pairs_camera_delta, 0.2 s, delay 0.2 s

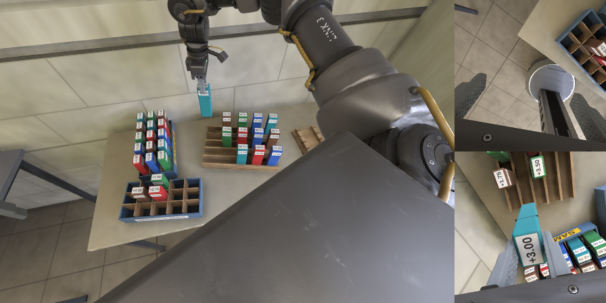R -93 -248 680, 1 54 84, -4 84 -54, 31. L -488 159 351, 0 54 84, 82 -48 31, 110. Base. Head -35 57. Camera 1618, 0 -54 -84

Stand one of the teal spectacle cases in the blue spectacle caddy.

R: position x=-41 y=+88 z=-70 rotation rx=+0.0 ry=-1.3 rz=-2.0 grip=-6 | L: position x=+0 y=+0 z=+0 rotation rx=+0.1 ry=+0.0 rz=+0.0 | base forward=+0 left=+0 turn_left=+0.0
